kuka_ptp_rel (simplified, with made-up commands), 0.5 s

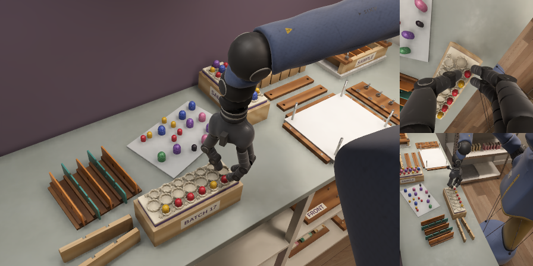R joints 123 19 -109 122 -68 22 -39, 585 22 134, 0 0 -100, -63 -77 0, 18, tips 0 -21 177, 15 19 178, -15 20 179. Torso joints 594. Camera -24 235 866, 70 -16 -69, -18 -98 4

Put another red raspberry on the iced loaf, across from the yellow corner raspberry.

PTP_REL {A1 -0.52, A2 -4.41, A3 -2.65, A4 -15.89, A5 -2.09, A6 3.93, A7 -1.01}
GRIP(18.2)
